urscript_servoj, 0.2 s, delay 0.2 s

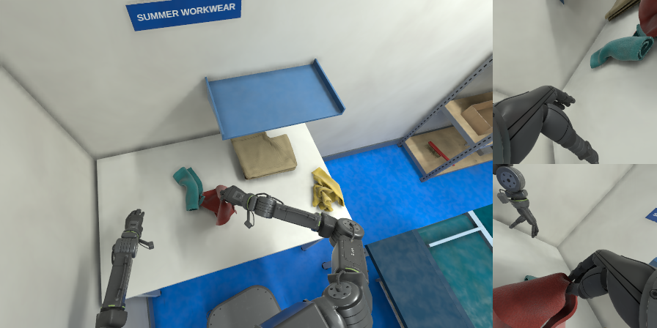R joints 31 45 -51 108 29 -32 26, 553 -109 220, 37 25 -90, 74 51 44, 4, tips 11 33 105, 18 48 107, 3 50 107, -11 40 102, -23 42 92. L joints 42 35 -56 66 42 -29 3, 649 244 103, 23 8 -97, -89 42 -18, 81, tips 13 11 103, 18 -87 105, 3 -90 106, -11 -90 102, -23 -85 87. Torso joints 871. Base. Camera 219 26 1214, 39 -26 -88, -46 -89 6
servoj([0.5448, 0.7866, -0.8879, 1.8782, 0.4994, -0.5587, 0.4468]) # right
rq_move(244) # right
set_thumb([0.011, 0.033, 0.105]) # right
set_index([0.018, 0.048, 0.107]) # right
set_middle([0.003, 0.050, 0.107]) # right
set_ring([-0.011, 0.040, 0.102]) # right
set_little([-0.023, 0.042, 0.092]) # right
servoj([0.7294, 0.6174, -0.9719, 1.1467, 0.7406, -0.5101, 0.0509]) # left
rq_move(0) # left
set_thumb([0.013, 0.011, 0.103]) # left
set_index([0.018, -0.087, 0.105]) # left
set_middle([0.003, -0.090, 0.106]) # left
set_ring([-0.011, -0.090, 0.102]) # left
set_little([-0.023, -0.085, 0.087]) # left
set_torso([0.871])
set_base([0.000, 0.000, 0.0000])

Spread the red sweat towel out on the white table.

servoj([0.4245, 0.3992, -0.7302, 1.8873, -0.0771, -0.8438, 0.6627]) # right
rq_move(255) # right
set_thumb([0.015, 0.055, 0.096]) # right
set_index([0.017, 0.036, 0.102]) # right
set_middle([0.004, 0.041, 0.103]) # right
set_little([-0.023, 0.041, 0.092]) # right
servoj([0.7293, 0.6173, -0.9720, 1.1460, 0.7410, -0.5092, 0.0505]) # left
set_thumb([0.013, 0.010, 0.104]) # left
set_index([0.018, -0.089, 0.105]) # left
set_little([-0.023, -0.087, 0.086]) # left
set_base([0.000, 0.000, 0.0002])
